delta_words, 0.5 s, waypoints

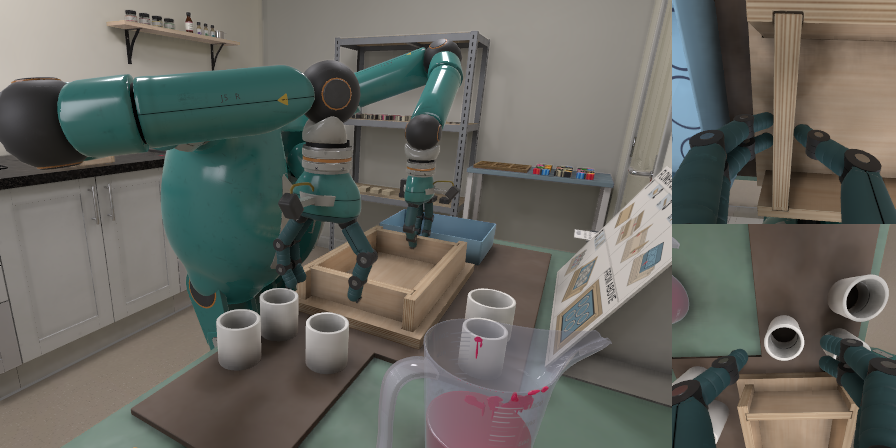R -9 228 501, 0 100 0, -88 0 48, 71, tips 0 -45 145, 12 43 146, -12 43 146. L 187 292 884, 3 100 4, -52 5 -86, 19, tips 0 18 145, 12 -18 146, -12 -17 146. Base. Camera 1214, 1 28 96, 100 -3 0

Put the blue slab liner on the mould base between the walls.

R right 7 down 14 away 11 ccw 1 open 1t500500500i500500500m500500500 L right 27 up 47 away 43 tipnear 1 open 85t500546500i500456500m500456500
